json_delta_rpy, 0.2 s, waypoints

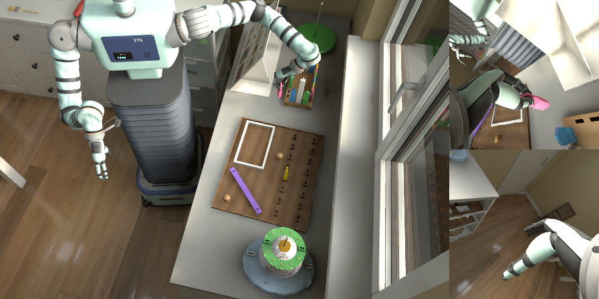R 456 -100 238, 0 0 -100, 100 0 0, 81, tips 13 -10 103, 18 89 104, 3 90 105. L 40 579 150, 1 -1 -100, -10 100 -1, 2, tips 13 -31 105, 18 -47 105, 4 -46 106. Base. Camera 1124 334 1405, -52 -1 -85, 3 100 -3

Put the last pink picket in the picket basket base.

{"right": {"position": {"x": 0.0, "y": 0.1, "z": 0.0}, "thumb": {"thumb_x": -0.1, "thumb_y": 0.0, "thumb_z": 0.0}}, "left": {"position": {"x": -27.2, "y": 18.2, "z": -9.2}, "rotation": {"roll": 0.0, "pitch": 0.5, "yaw": -9.2}, "grip": 0.00, "thumb": {"thumb_x": 0.7, "thumb_y": -12.5, "thumb_z": -4.5}, "index": {"index_x": -0.7, "index_y": 6.2, "index_z": -2.5}, "middle": {"middle_x": -0.5, "middle_y": 4.8, "middle_z": -2.1}}, "base": {"forward": 0.1, "left": 0.0, "turn_left": 0.0}}
